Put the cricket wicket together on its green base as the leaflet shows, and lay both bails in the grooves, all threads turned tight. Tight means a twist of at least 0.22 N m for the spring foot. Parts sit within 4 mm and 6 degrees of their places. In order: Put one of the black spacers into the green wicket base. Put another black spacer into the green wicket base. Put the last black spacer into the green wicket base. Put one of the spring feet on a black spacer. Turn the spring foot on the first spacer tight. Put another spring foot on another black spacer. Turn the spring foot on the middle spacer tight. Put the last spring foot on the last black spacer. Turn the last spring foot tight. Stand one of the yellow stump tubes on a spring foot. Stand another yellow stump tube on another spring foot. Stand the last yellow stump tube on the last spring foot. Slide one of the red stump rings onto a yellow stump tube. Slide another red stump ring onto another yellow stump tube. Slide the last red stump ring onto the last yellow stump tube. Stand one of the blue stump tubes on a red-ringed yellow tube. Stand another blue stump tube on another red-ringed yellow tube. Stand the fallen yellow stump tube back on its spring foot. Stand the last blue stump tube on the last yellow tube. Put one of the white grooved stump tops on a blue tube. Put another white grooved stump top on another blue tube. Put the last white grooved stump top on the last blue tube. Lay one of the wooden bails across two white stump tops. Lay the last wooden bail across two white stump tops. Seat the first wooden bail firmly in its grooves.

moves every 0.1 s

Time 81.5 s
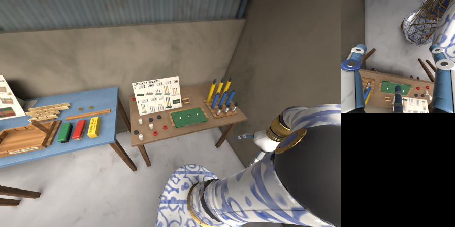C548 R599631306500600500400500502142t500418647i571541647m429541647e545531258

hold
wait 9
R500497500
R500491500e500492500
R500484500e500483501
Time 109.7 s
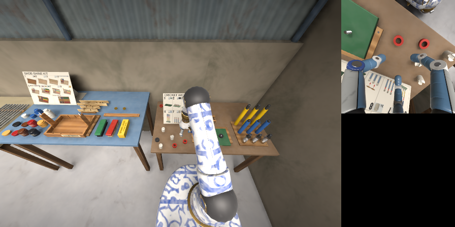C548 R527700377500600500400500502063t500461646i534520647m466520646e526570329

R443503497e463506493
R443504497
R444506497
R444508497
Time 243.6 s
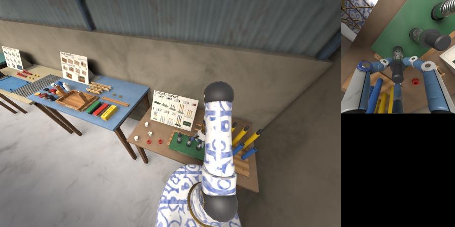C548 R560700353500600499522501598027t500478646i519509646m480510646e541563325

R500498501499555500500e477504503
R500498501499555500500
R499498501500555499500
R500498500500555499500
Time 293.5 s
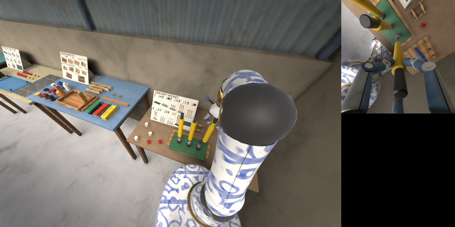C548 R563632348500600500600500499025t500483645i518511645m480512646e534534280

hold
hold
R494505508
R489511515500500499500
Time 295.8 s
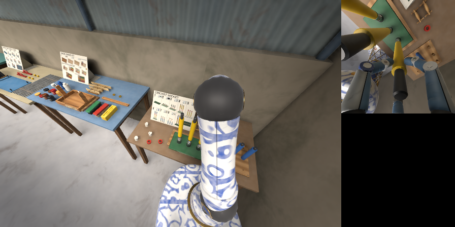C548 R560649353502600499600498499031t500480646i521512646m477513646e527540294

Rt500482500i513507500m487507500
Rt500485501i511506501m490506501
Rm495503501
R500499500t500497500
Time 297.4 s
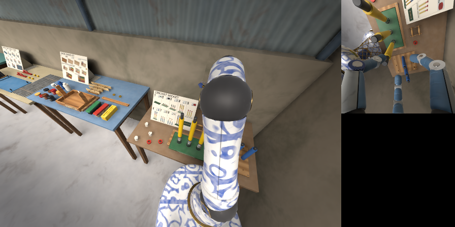C548 R561620369500600500589500546061t500461647i533519647m467520647e530540296

R515538537501463500500
R518543531501462500500
R520545525501461500500
R521545521502461500500
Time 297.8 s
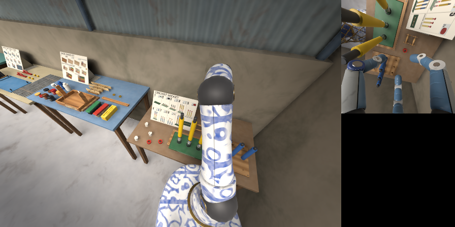C548 R568637383500600498552501585061t500461647i533519647m467520647e534551313

R522547518502461500500
R522547514501461500500
R522548511501461500500
R522549509501461500500e521524520
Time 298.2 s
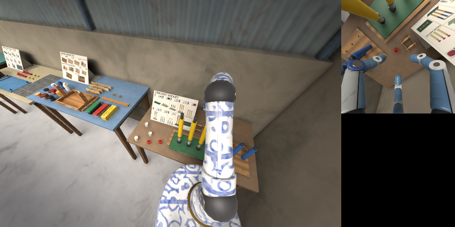C549 R578657389500600499497501600061t500462647i533519647m467520647e544561324

R521549508501461500500e521526518
R521551507501461500500e524528517
R520552505501461500500
R518552504502462500500
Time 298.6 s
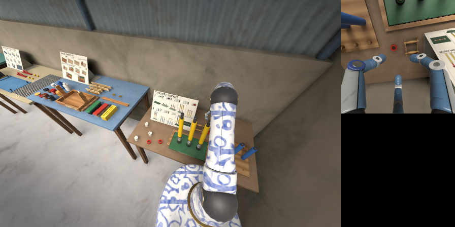C548 R586679392500600499444501583061t500462647i533519647m467520647e554573331

R515553503502463500500
R513554502501465500500
R511554502501467499500
R508552502501470499500
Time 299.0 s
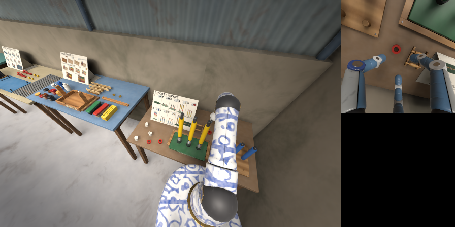C549 R592701393500600499411500545061t500461647i533519647m467520647e564587336

R505543501501476500500
R502532500501483500500
R501518500501490499500
R499507500
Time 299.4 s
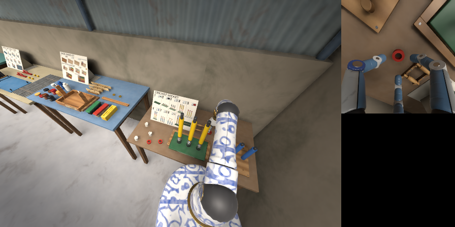C548 R593715393500600499402500519061t500461647i533519647m467520647e568598338

R500501500
hold
R500500500t500502500i498499500m501499500
R500507499t500505500i495497500m504497500
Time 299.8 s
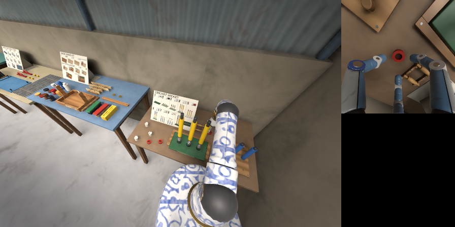C548 R593716393500600500402500519059t500462647i532519647m467519647e568598338

R500516499t500505500
R500521499t500505500i495497500m504497500
R500520499t500505500i495497500m505497500
R500517499t500505500i495497500
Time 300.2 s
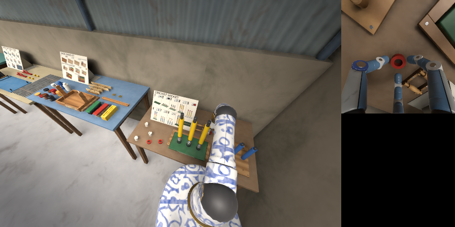C548 R593724393500600500402500519046t500469647i526515647m472516647e568604339

R500513500t500505500i495497500m505498500
R500508500t500505500i495497500m505498500
R500503500t500505500i495497500m505497500
R500501500t500505500i495497500m504497500
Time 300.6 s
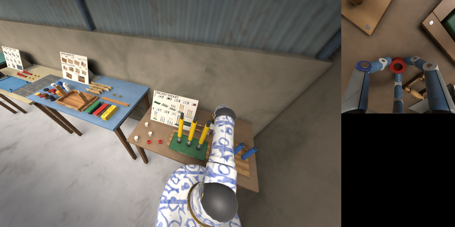C548 R593727393500600500402500519035t500475647i521512647m477513647e569607339

Rt500501500i498499500m502499500
Rt500507497i491495496m509495496
Rt500515493i480489489m520489490
Rt500523488i472484481m528484482
Rt500522489i473484482m527484483
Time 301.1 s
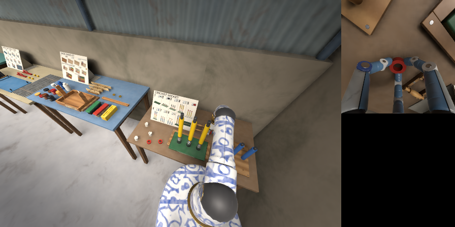C548 R593727393500600500402500519031t500477646i519511646m479512646e569607339

R500496500t500521490
R500486500i474484483
R499474500e494477498
R499462500
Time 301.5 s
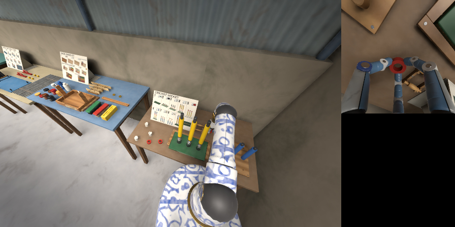C548 R593720393501600500402500519030t500477646i519511646m479512646e568602339

R498453500
R497448499
R496446498
R494445496499500501500
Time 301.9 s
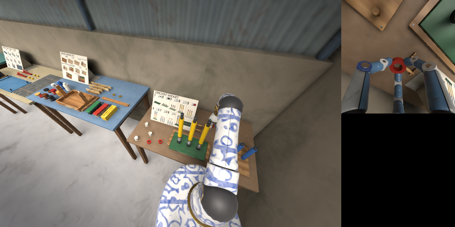C549 R592698392501600501402500519030t500477646i519511646m479512646e565586335

R493444495
R492445494
R491446492e487465482
R489446491e485466481
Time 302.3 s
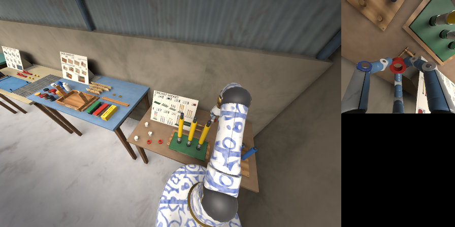C548 R588675390500600501402500519030t500477646i519511646m479512646e561569327

R488447489
R487447488
R486448486
R484449484
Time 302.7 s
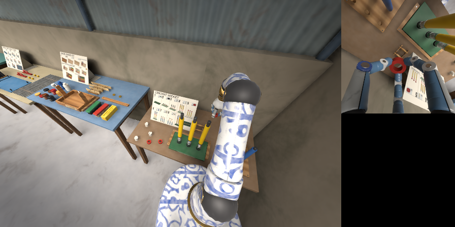C549 R582653384500600501402500519030t500477646i519511646m479512646e556556317

R483450482
R482451481
R480453479
R477455476
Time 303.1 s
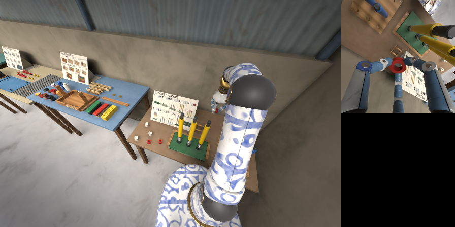C548 R574633376500600501402500519030t500477646i519511646m479512646e550544304

R475458473
R473463470
R474471470
R476484474
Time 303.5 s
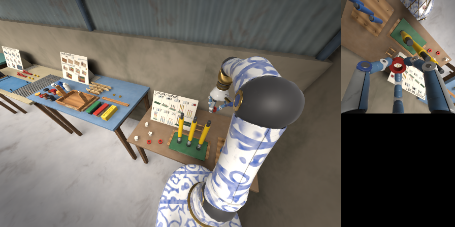C548 R564618364500600501402500519030t500477646i519511646m479512646e545536288

R481498479
R488511487
R494514494
R497509498
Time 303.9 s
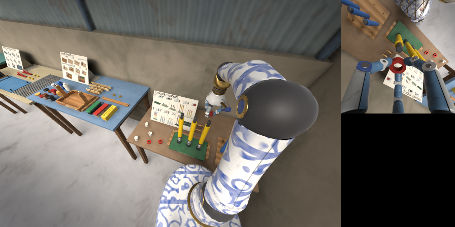C548 R559622359500600500402500519030t500477646i519511646m479512646e544534282

hold
hold
hold
R503505491
R505509482
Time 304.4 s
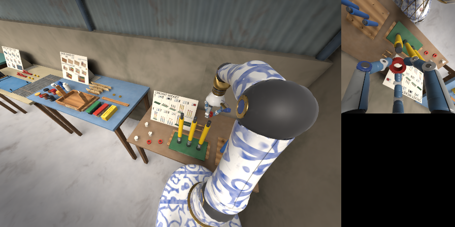C549 R559623357500600500402500519030t500477646i519511646m479512646e544534282

R505513483
R503515491
R501515497
R500513499
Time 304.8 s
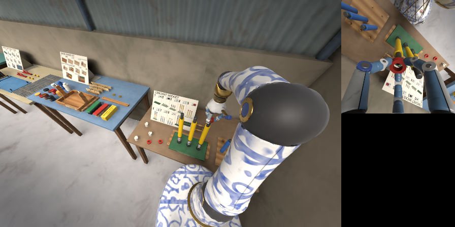C549 R560629353500600500402500519030t500477646i519511646m479512646e544534280

R500514499
R500516501
R500520501
R500521500
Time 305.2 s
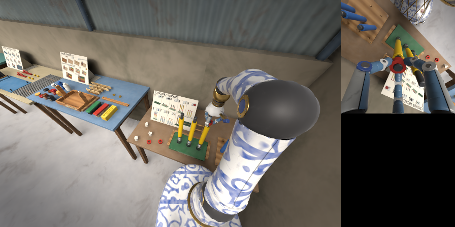C548 R560636353500600500402500519030t500477646i519511646m479512646e544535283

R500519500
R500513500
R500507500
hold
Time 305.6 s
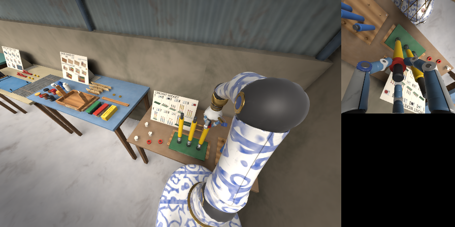C548 R560642353500600500402500519030t500477646i519511646m479512646e545536286

hold
R500500500t500511496i486492494m514492494
Rt500501500i499500500m501500500
Rt500499500i501500500m499500500
R500500500t500498500i501500500m499500500
Ri501500499m499500499
Rt500498500i502501500m498501500
Rt500491500i509506500m492505500
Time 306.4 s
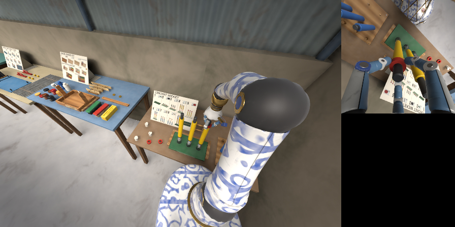C548 R560642353500600500402500519036t500474646i522512646m477514646e545535286

Rt500487500i512507500m489506500
Rt500490500i510506500m492505500
hold
R500499500
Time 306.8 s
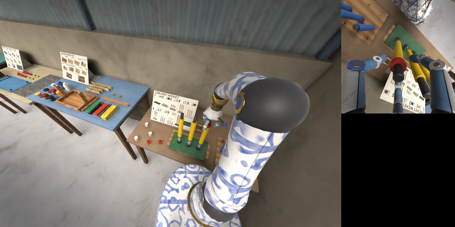C548 R560642353500600500402500519060t500462646i533519646m467519646e545535286

R500491500
R500480500
R500468499
R498460499
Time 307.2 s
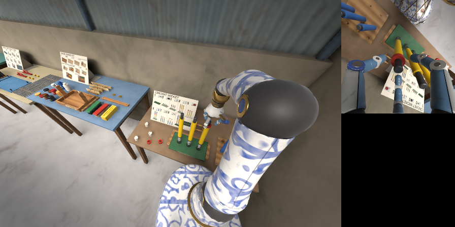C548 R560634353500600500402500519061t500462646i533519646m467519646e544534282

R491461498
R481468495500499500500
R466477493
R453484491499498500500
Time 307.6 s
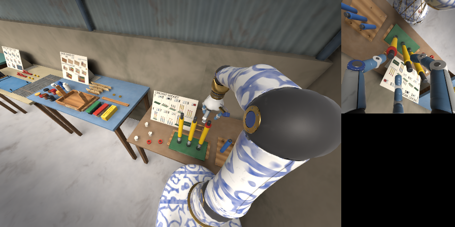C548 R552621351500600501402500518061t500462646i533519646m467519646e542532274

R446491491499498500500
R445498492499498501500
R445505495500498501500
R444510497500498501500
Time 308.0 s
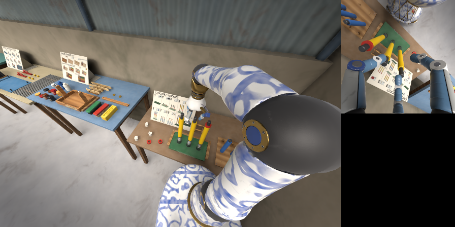C548 R529619348501600500401501515061t500462646i533519646m467519646e540532270

R445514500500498501500
R447517503500498501500
R448521506500497501500
R449525509
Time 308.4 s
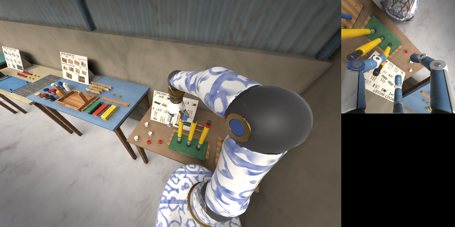C548 R506626348501600500401501512061t500462646i533519646m467519646e535534278

R451528511500498501500
R454531513500498501500
R457534515500497501500e475518533
R459537515
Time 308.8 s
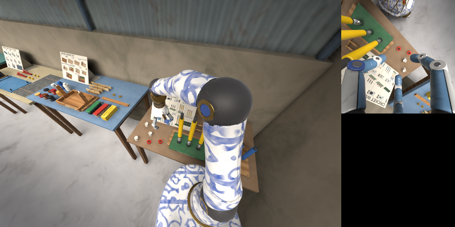C548 R487639353501600499400501509061t500462646i533519646m467519646e526539293

R462540516501498501500
R466542517501498501500
R469545517501497501500
R471547516
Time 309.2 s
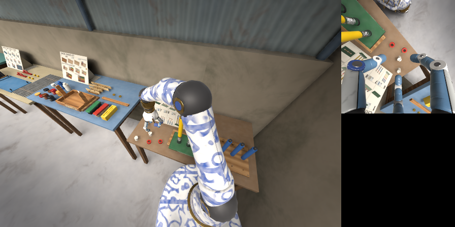C548 R472656360500600499400500505061t500462646i533519646m467519646e515550306

R474550514501498500500
R478551514501498500500
R481552513502498501500
R484553511502498501500
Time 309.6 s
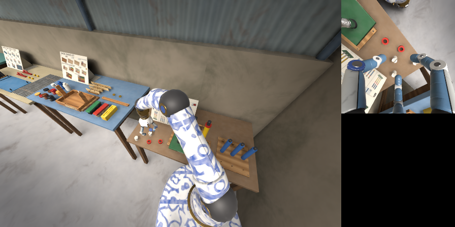C549 R461677365501600499400501502061t500462646i533519646m467519646e505566317

R487555509501498501500
R490557508501498501500
R494556506501498501500
R496554504501498501500
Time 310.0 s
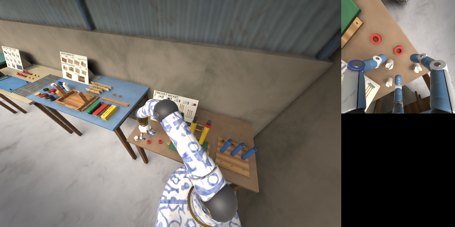C549 R456701368500600499400500500061t500462646i533519646m467519646e498583325

R498546503
R499534503501499500500
R501519501
R501508501
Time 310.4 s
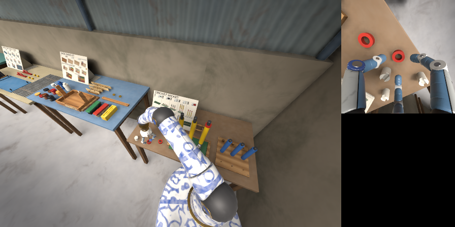C549 R455715369500600499400500498061t500462646i533519646m467519646e495595327

hold
R501500500
Rt500501500i499499500m500499500
R500506499t500504500i496498500m503498500
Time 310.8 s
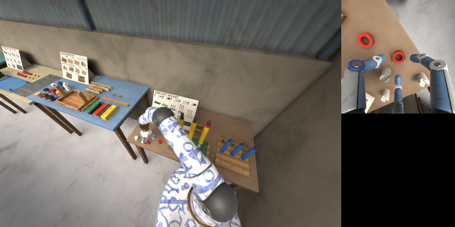C548 R456716369500600500400500498061t500462646i533519646m467519646e495595328

R499515499
R499519499t500504500i496498500m504498500
R500519499t500504500i496498500m503498500
R500516500t500504500i496498500m503498500
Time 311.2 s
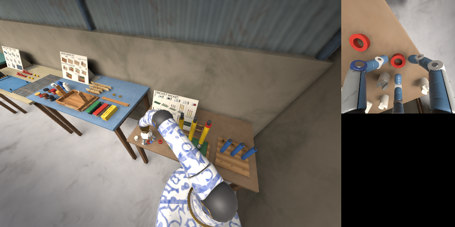C548 R455723368500600500400500498051t500467646i529517646m471517646e494600328

R500513500t500504500i496498500m503498500
R500507500t500504500i496498500m503498500
R501504499t500504500i496498500m503498500
Rt500504500i496498500m503498500
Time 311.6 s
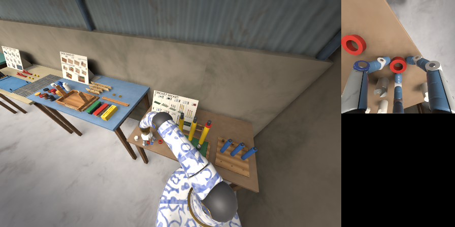C548 R455727368500600500400500498042t500472646i524514646m474515646e494604329

R500500500t500504500i496498500m503498500
Rt500504500i497497500m503498500
Rt500504500i497497500m503498500
R500499500t500499500i501500500m501500500
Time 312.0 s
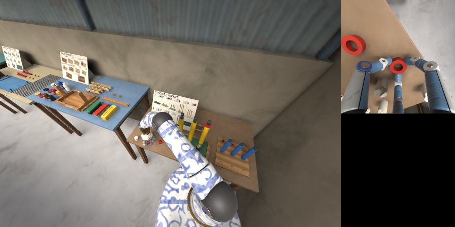C548 R455727368500600500400500498035t500476647i522513647m477513646e494604329

R500491500t500506497i491495496m508495497
R500481500t500515493i481489490m518489491
R501468500t500523489i472484483m527485484
R502458500t500521490i474485484
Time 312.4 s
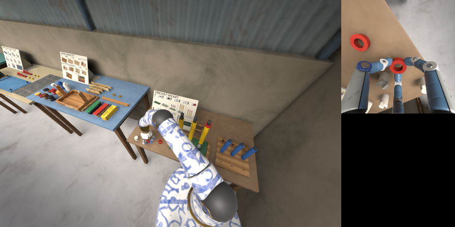C548 R455719368500600500400500498031t500477646i520512646m479512646e495597328

R504451498
R506448497m525485485
R509446496
R511446494
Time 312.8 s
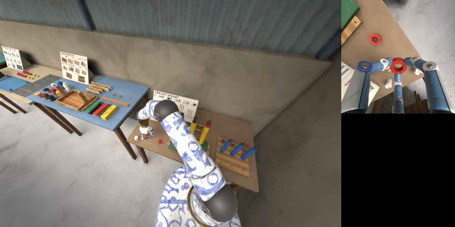C548 R458698367500600501400500498031t500478646i520512645m479512645e500579324

R514447493
R516448492e517461481
R519450490
R521451489
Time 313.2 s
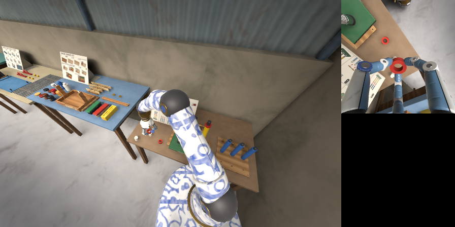C548 R464676364500600501400500498031t500478646i520512645m479512645e507562316

R524452489
R526453489
R529454489
R532455490
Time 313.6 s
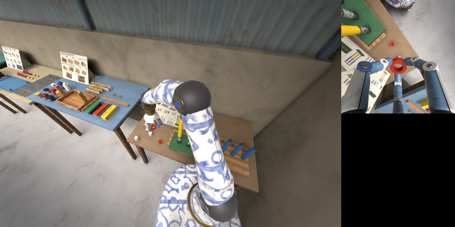C548 R475656359500600501400500498031t500478646i520512645m479512645e518548305

R534457491
R536458492499500500500
R538461493
R540463495
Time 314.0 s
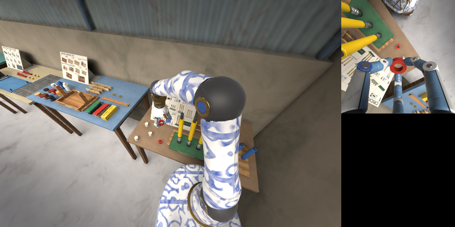C548 R490639356499600501400499498031t500478646i520512645m479512645e529539293

R542465499
R543467502
R546470505
R548474508
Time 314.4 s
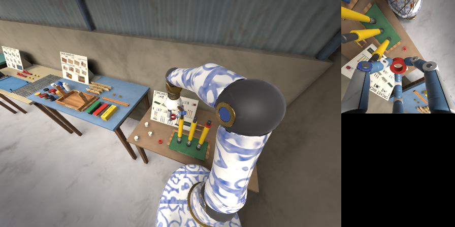C548 R508625356499600501400499498031t500478646i520512645m479512645e536535284

R549478512
R549483515
R546491516
R542499515
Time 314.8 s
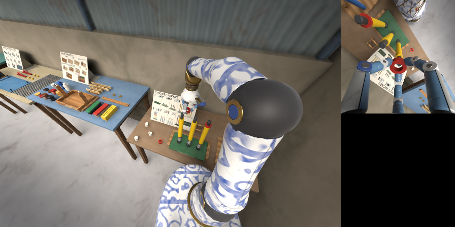C548 R529618362499600500400499498031t500478646i520512645m479512645e540535284

R529509512
R517515508
R508512504
hold
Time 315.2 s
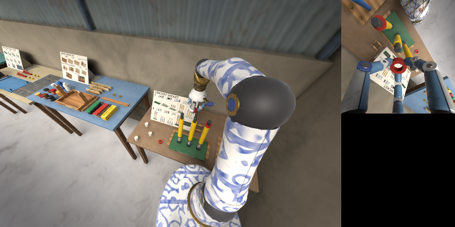C549 R538622366500600500400500498031t500478646i520512645m479512645e541536287

hold
hold
R505505492
R509510485
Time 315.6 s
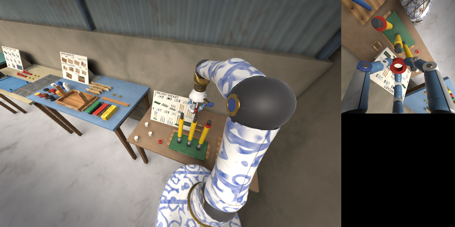C549 R539623364500600500400500498031t500478646i520512645m479512645e542536286

R508514486
R505516492
R502515497
R501513499
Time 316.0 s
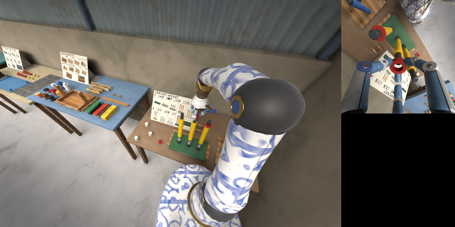C549 R541629360500600500400500498031t500478646i520512645m479512645e542535285

R500513500
R500516500
R500520500
R500521500
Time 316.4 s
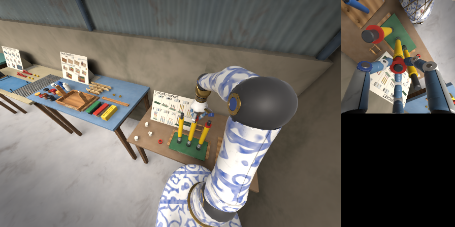C548 R541636361500600500400500498031t500478646i520512645m479512645e542536288

R500519500
R500514500
R500507500
hold
